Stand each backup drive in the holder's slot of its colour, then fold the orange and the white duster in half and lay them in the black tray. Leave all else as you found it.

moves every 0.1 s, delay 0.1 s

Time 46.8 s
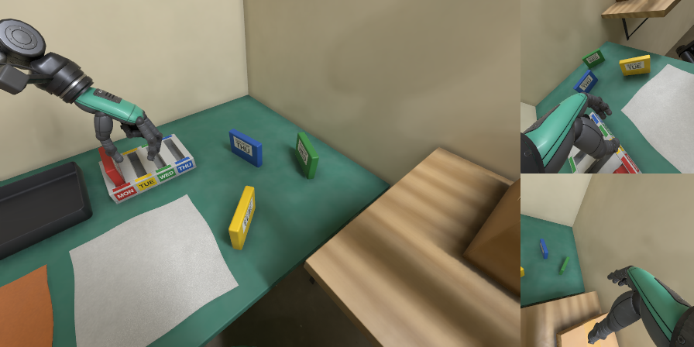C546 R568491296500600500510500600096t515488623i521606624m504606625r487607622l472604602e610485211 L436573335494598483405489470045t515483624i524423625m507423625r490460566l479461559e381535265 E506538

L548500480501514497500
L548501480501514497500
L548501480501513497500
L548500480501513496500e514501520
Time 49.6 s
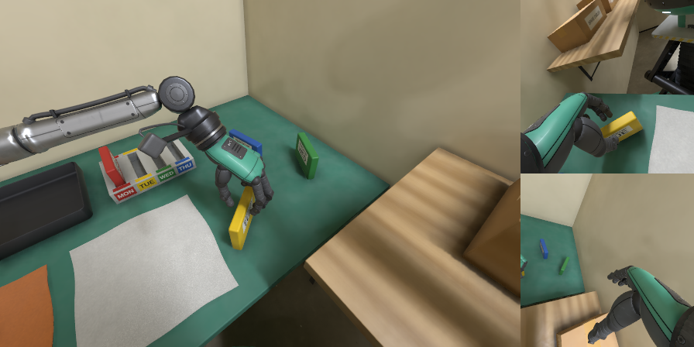C546 R568491296500600500510500600096t515488623i521606624m504606625r487607622l472604602e610485211 L491586314497599488403500525035t515478624i523429625m506429625r490460566l478461560e399543287 E506538

L500509501t500496500i500505500m500505500
Li500505500m500505500
Lt500496500i500505500m500505500
Lt499496500i500505500m500505500
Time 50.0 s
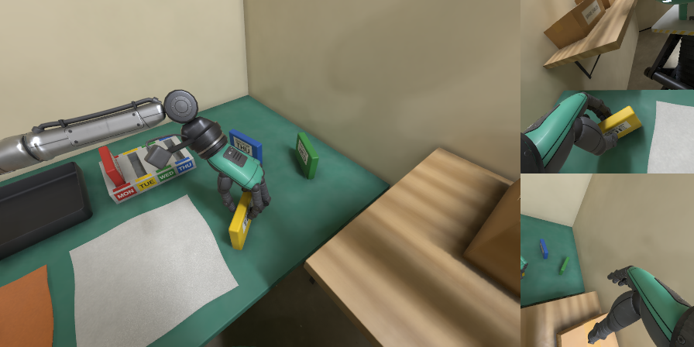C546 R568491296500600500510500600096t515488623i521606624m504606625r487607622l472604602e610485211 L491591314497599488403500524023t516474624i523436625m506436625r490460566l478461560e399545287 E506538

Lt499496500i500505500m500505500
Lt500501500i500501500m500502500
Lt501494499i500503499m500502499
Lt501487497i499505498m499504498r500500497l501500497
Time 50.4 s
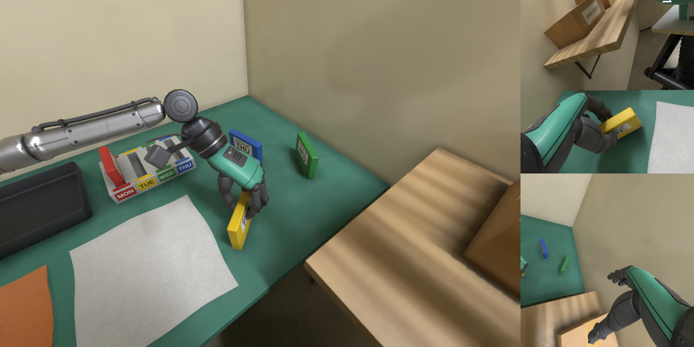C546 R568491296500600500510500600096t515488623i521606624m504606625r487607622l472604602e610485211 L491590314497599488403500524019t515473625i524439626m507439626r490460566l478461560e399545287 E506538

Lt502481494i499508497m499506496
Lt501483495m499507497r500500497
L500498499t501483495i499510497m500509497r500500497l501500497
L500491500
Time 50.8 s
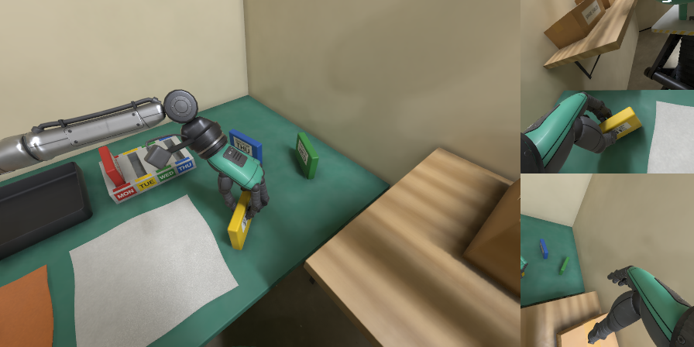C546 R568491296500600500510500600096t515488623i521606624m504606625r487607622l472604602e610485211 L491591314497599488403500524016t515470624i524439625m506439625r490460563l479461557e399545286 E506538

L500481500i498510497r500500497
L500470500t502483495r500499497l500500498
L500461500e500484502
L499456501500499500500e500482502
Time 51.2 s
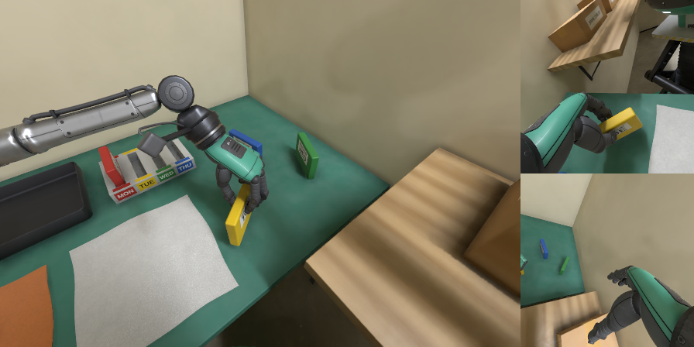C546 R568491296500600500510500600096t515488623i521606624m504606625r487607622l472604602e610485211 L491583314497599488403500524016t515471624i524440625m507439626r490460560l479461554e399543287 E506538

L495457503500498500500r500499498l500499498e499483501
L484465510500494502500
L472474518501490503500
L463485523501487504500r499499499l500499499
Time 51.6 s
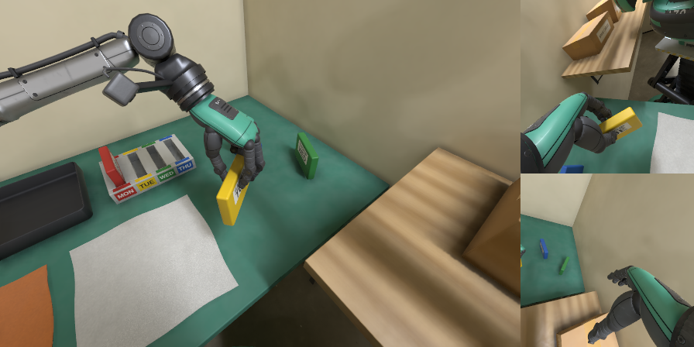C546 R568492296500600500510500600096t515488623i521606624m504606625r487607622l472604602e610485212 L488566316497599488402499520016t515471624i523440626m507439625r490459557l479460552e397536287 E506538

L458494525501486505500
L457498526501485505500
L456498527501485505500r500499499l500499500
L457498527501485505500e490494488
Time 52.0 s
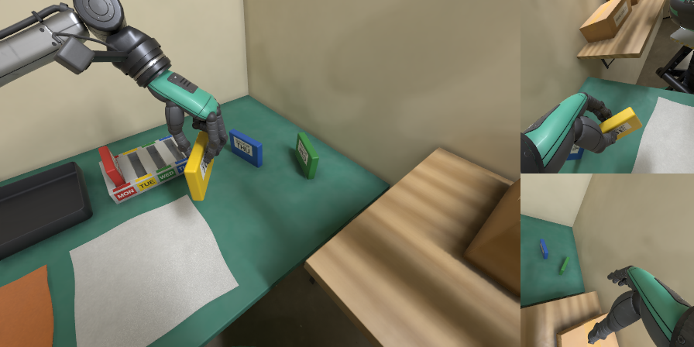C546 R568491296500600500510500600096t515488623i521606624m504606625r487607622l472604602e610485211 L471563326493599489400493499016t515471624i523440626m507439625r490458556l478459551e391534280 E506538

L457498527501485505500e492494490
L457498527501484505500e494496492
L456498527502484505500e495497493
L456498527502485505500e496497494
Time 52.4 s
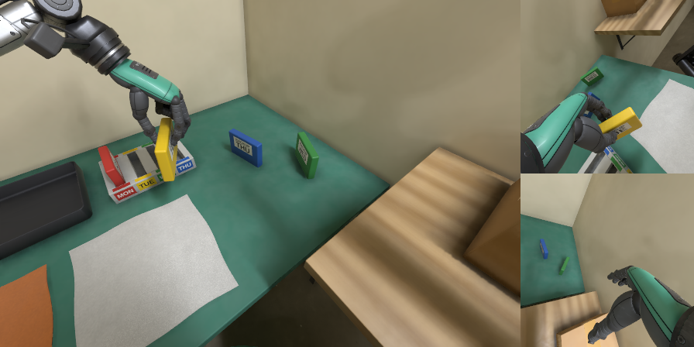C546 R568491296500600500510500600096t515488623i521606624m504606625r487607622l472604602e610485211 L449562340489599487405486473016t515471624i523440626m507439625r490457556l478458551e387532275 E506538

L457498526501485505500
L457498527501485505500
L458499527501485506500
L463505523501487505500
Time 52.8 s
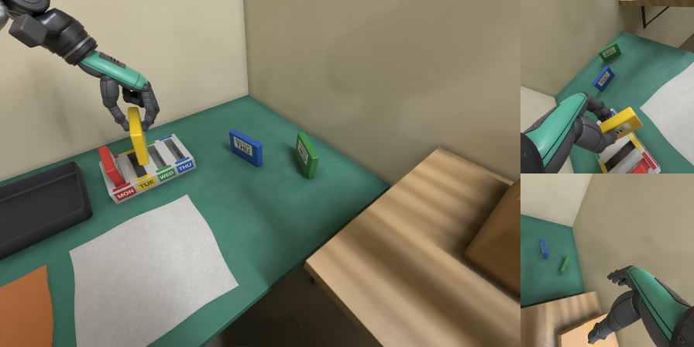C546 R568491296500600500510500600096t515488623i521606624m504606625r487607622l472604602e610485211 L432561350486598486413481455016t515471624i523440626m507439626r490457556l478458551e386531274 E506538

L471513518501490504500
L483522511501494503500
L493527505
L499526501
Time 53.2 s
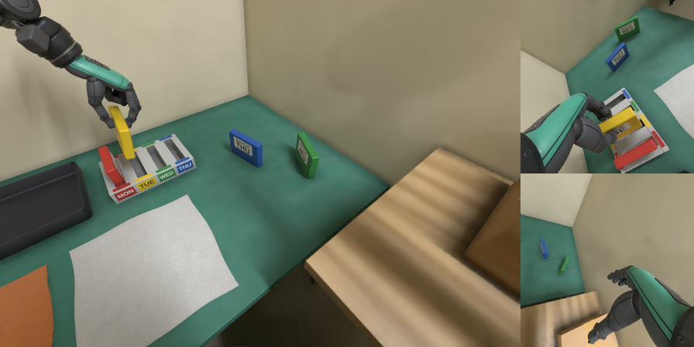C546 R568491296500600500510500600096t515488623i521606624m504606625r487607622l472604602e610485211 L419569358483597484422477441016t515470624i523440626m507439626r490457556l478458551e387533275 E506538

L501520500501500500500
L501511499
L500503499
hold
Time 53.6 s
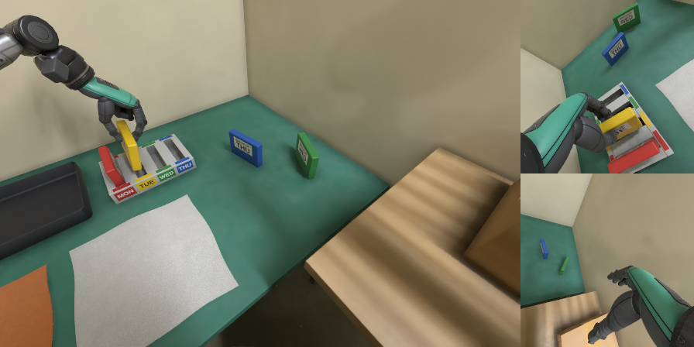C546 R568491296500600500510500600096t515488623i521606624m504606625r487607622l472604602e610485211 L419576358482597485423477441016t515470624i523440626m507439626r490457556l478458551e386535274 E506538

hold
hold
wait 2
L501498499
hold
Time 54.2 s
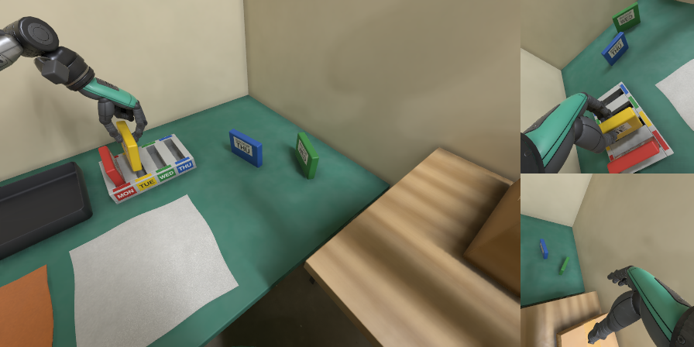C546 R568491296500600500510500600096t515488623i521606624m504606625r487607622l472604602e610485211 L419576358482597485423477441016t515470624i523440626m507439626r490457556l478458551e386535274 E506538

hold
L500499500
hold
L501498501
L502495501499500501500e502495502
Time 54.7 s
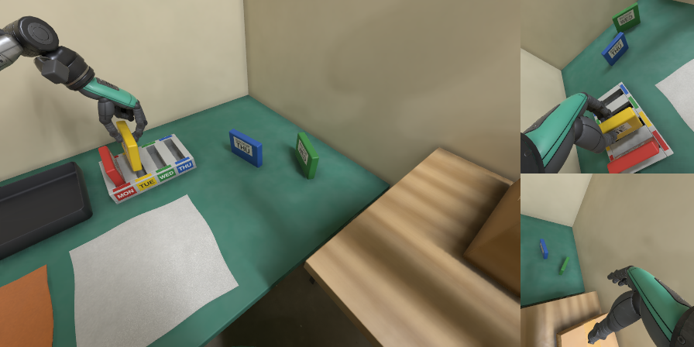C546 R568491296500600500510500600096t515488623i521606624m504606625r487607622l472604602e610485211 L419576358482597485423477441016t515471624i523440626m507439626r490457556l478458551e386535274 E506538

L502496501
L501503500
L500508500500500501500
L500507500
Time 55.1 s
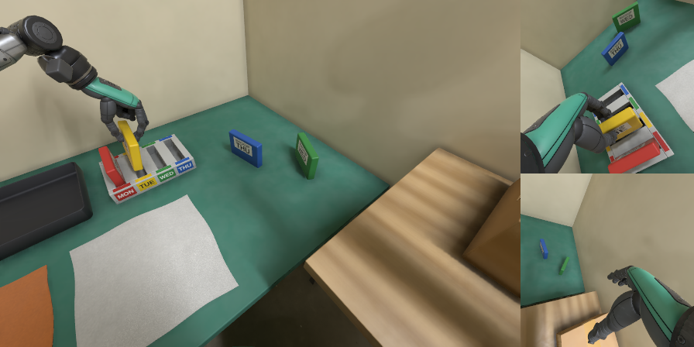C546 R568492296500600500510500600096t515488623i521606624m504606625r487607622l472604602e610485211 L419577358481597484423476441016t515470624i523440626m507439626r490457556l478458551e387534275 E506538

L501504500
L502502499
L503501498500500499500
L502501498501500498500t502483495m499509496
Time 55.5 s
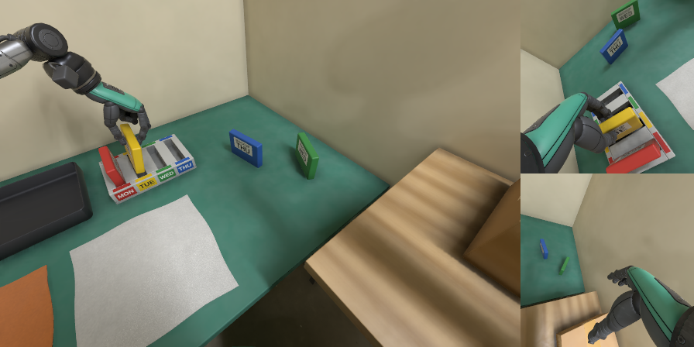C546 R568492296500600500510500600096t515488623i521606624m504606625r487607622l472604602e610485211 L420579358481597484423475441016t515470624i523440626m507439626r490457556l478458551e387535275 E506538

L499501497503499496500
L495501494506499493500
L492503493507500490500
L491505494506500488500
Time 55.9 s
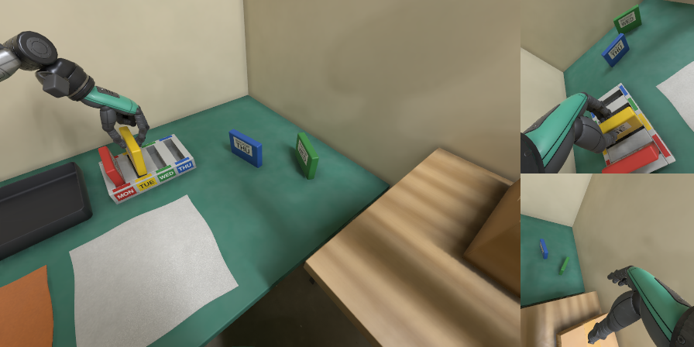C546 R568492296500600500510500600096t515488623i521606624m504606625r487607622l472604602e610485211 L419580357489599490422485440016t515471624i523440626m506440625r490457556l478458551e384536270 E506538

L491508497504500489500
L492510500500500492500
L494515503497500494500
L495520504496500496500
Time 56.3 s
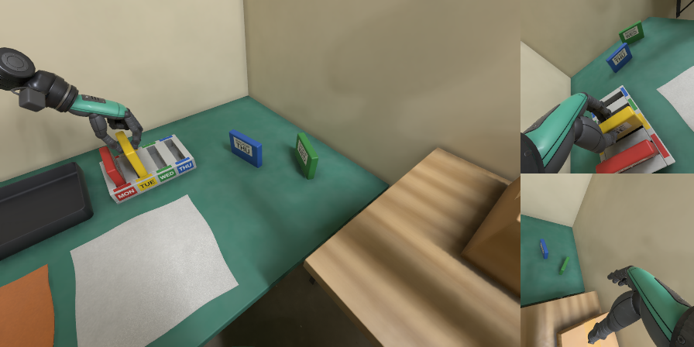C546 R568492296500600500510500600096t515488623i521606624m504606625r487607622l472604602e610485212 L416582357504600494421499439016t516471624i523440625m506440625r490457556l478458551e381537266 E506538

L496521503
L497515502497500500500
L498511501
L499510501499500501500
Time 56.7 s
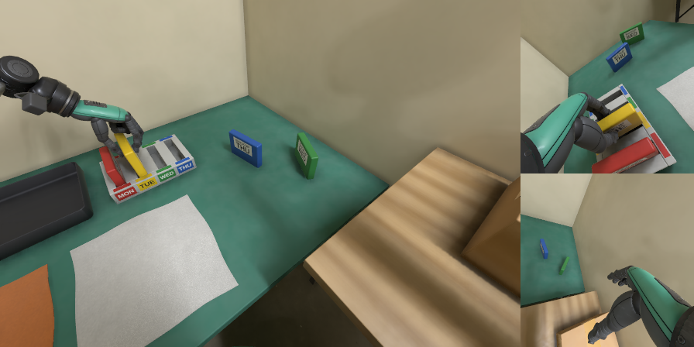C546 R568492296500600500510500600096t515488623i521606624m504606625r487607622l472604602e610485212 L416585357507599491421500439016t518471624i523441625m506441624r490457556l478458551e382538267 E506538

hold
hold
L498504501
L498498501
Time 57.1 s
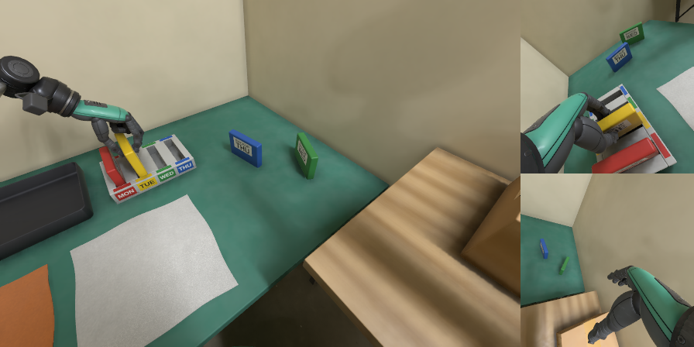C546 R568492296500600500510500600096t515488623i521606624m504606625r487607622l472604602e610485212 L416585357507599492420500439016t518472624i523441625m506441624r490457556l478458551e382538268 E506538

L499493502499500502500
L502487501499500503500
L506486501497501508500
L508489502496501514500
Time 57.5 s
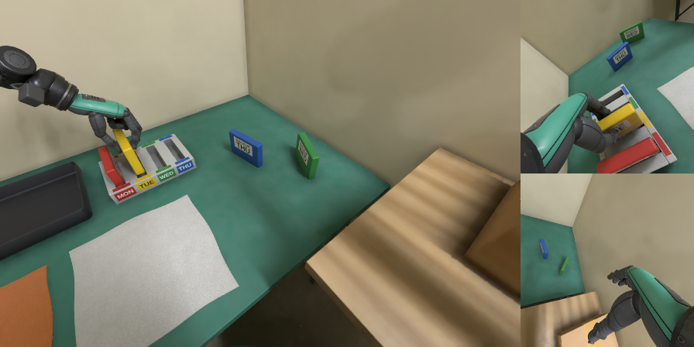C546 R568491296500600500510500600096t515488623i521606624m504606625r487607622l472604602e610485211 L416582357503599490421496439016t517471624i523440625m506440625r490457556l478458551e382538267 E506538

L508493503496501515500
L507495503496500514500
L504497502497500509500
Le502494503
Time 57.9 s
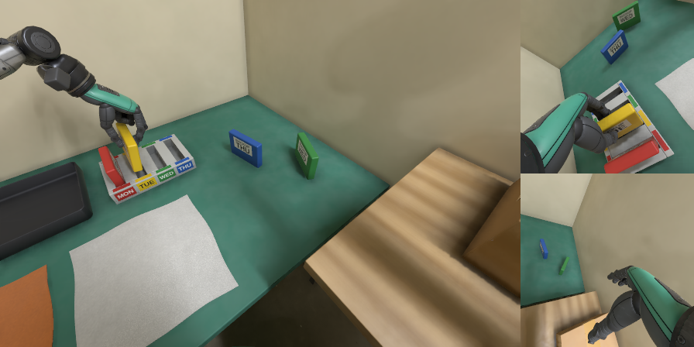C546 R568491296500600500510500600096t515488623i521606624m504606625r487607622l472604602e610485211 L418579358482597484423476441016t517471624i523440625m506440625r490457556l478458551e386536273 E506538

hold
hold
hold
L501500501501501501500
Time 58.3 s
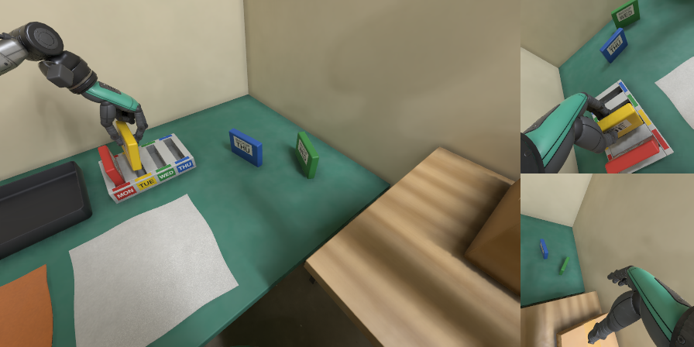C546 R568491295500600500510500600096t515488623i521606624m504606625r487607622l472604602e610485211 L418579358481597483423475441016t517471624i523440625m506440625r490457556l478458551e387534274 E506538

L501501502502502502500
L501504501
L500508500
L500508500
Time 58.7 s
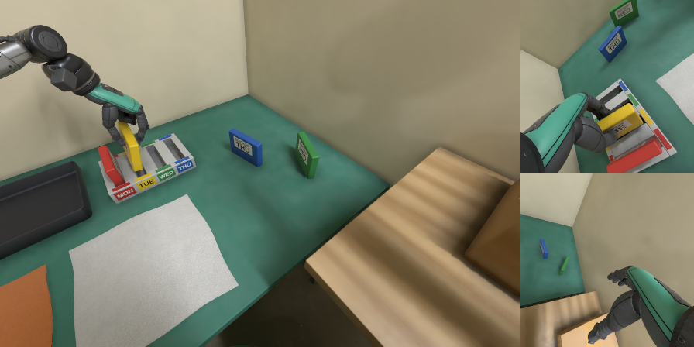C546 R568491296500600500510500600096t515488623i521606624m504606625r487607622l472604602e610485211 L418580359479597485422475442016t517471624i523440625m506440625r490457556l478458551e387534274 E506538

L500505500
L502502500
L503502499
L503501498501500499500
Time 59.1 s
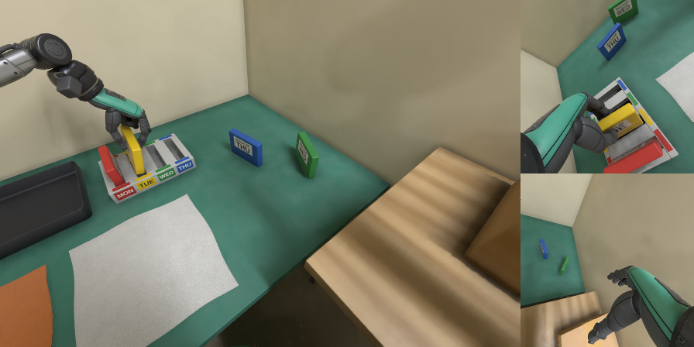C546 R568491296500600500510500600096t515488623i521606624m504606625r487607622l472604602e610485211 L419583359479597485422475442016t517471624i523440625m506440625r490457556l478458551e387535274 E506538

L501501497502500497500
L497501496505500494500
L494502494507500491500
L492504494506500489500
